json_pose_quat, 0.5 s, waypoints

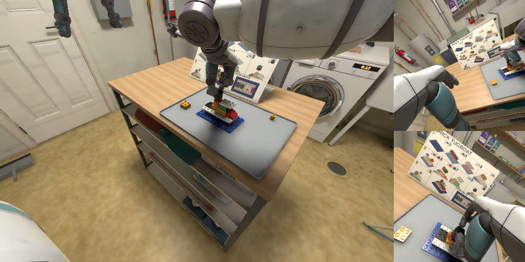R 698 194 107, 1 0 -100, 96 -26 1, 6, tips 24 40 133, 26 77 135, 9 55 79. L 536 496 300, 0 0 -100, -100 0 0, 119, tips 21 14 152, 30 -130 154, 6 -130 154. Camera 253 39 362, 64 35 -69, 48 -88 0
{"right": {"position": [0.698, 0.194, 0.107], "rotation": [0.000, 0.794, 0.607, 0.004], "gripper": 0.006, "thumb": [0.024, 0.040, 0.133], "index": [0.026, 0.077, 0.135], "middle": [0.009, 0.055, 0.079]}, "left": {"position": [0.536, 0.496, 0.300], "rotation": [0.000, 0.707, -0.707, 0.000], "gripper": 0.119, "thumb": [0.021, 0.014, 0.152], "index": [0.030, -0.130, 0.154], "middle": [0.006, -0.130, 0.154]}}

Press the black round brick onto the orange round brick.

{"right": {"position": [0.699, 0.192, 0.097], "rotation": [0.001, 0.795, 0.607, 0.011], "gripper": 0.000, "thumb": [0.025, 0.047, 0.130], "index": [0.027, 0.069, 0.131]}, "left": {"position": [0.536, 0.496, 0.299]}}
